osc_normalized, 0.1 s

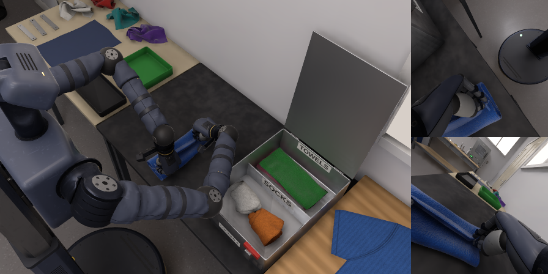R 572 -12 838, 2 31 -95, 5 95 31, 0, tips 15 38 124, 23 51 126, 4 51 125, -13 47 122, -28 49 109. L 372 -19 837, 0 62 -78, 0 78 62, 0, tips 12 -41 124, 23 -50 125, 2 -53 125, -13 -48 122, -28 -49 110. Base. Camera -37 -738 2062, 41 45 -79, 73 -68 -1

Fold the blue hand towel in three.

[-0.004, -0.007, -0.001, -0.020, 0.004, 0.000, 1.00, -0.003, -0.012, 0.008, 0.003, 0.009, 0.006, 0.000, 0.000, 0.000, 0.000, 0.000, 0.000, 0.000, 0.000, 0.000, 0.006, -0.007, -0.003, -0.056, 0.001, 0.000, 1.00, -0.002, 0.010, 0.010, -0.001, -0.005, 0.006, 0.000, 0.000, 0.000, 0.000, 0.000, 0.000, 0.000, 0.000, 0.000, 0.000, 0.000, 0.000]
